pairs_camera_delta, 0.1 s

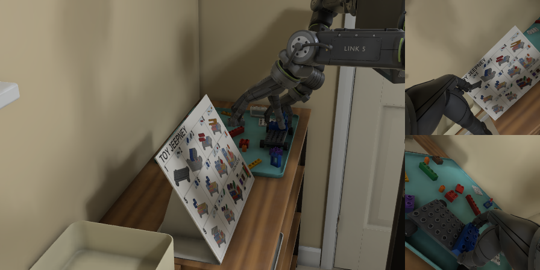R 270 -39 1860, 2 90 44, -96 -11 25, 57, tips 13 6 104, 19 76 106, 5 76 105, -9 36 47, -18 35 43. L 123 -27 1154, 1 91 41, 95 12 -29, 81, tips 13 10 103, 18 -89 104, 3 -90 105, -11 -90 102, -24 -88 86. Base. Camera 1570, -1 -91 -41

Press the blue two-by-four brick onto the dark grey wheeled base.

R: position x=+1 y=+10 z=+5 rotation rx=-0.1 ry=+0.3 rz=-0.2 grip=-15 thumb thumb_x=+4 thumb_y=+41 thumb_z=-12 index index_x=-1 index_y=-21 index_z=-1 middle middle_x=+0 middle_y=-22 middle_z=-4 ring ring_x=+0 ring_y=+0 ring_z=+0 little little_x=+0 little_y=+0 little_z=+0 | L: position x=-1 y=-1 z=+1 rotation rx=-0.1 ry=+0.0 rz=-0.1 | base forward=+0 left=+0 turn_left=+0.0
